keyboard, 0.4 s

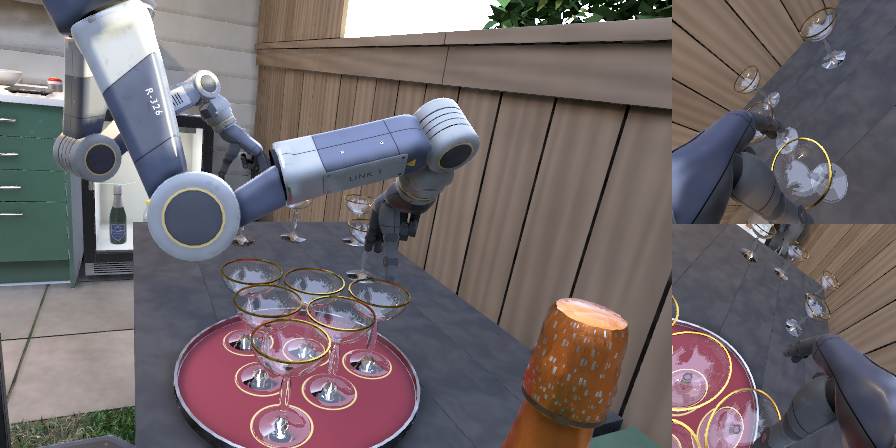R 104 255 675, -1 100 0, -14 0 99, 96, tips 16 -13 123, 24 106 124, 6 106 125, -10 41 61, -22 40 55. L -190 267 1112, 0 100 0, -99 0 -15, 96, tips 15 12 123, 24 -105 124, 7 -106 126, -10 -40 66, -22 -39 60. Base. Camera 1141, 4 30 95, 99 -13 0

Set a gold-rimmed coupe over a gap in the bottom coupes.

R> d2 r2 w91 e7 x1 thumb -1 1 0 ring 0 0 1 little 0 0 1 L> x1
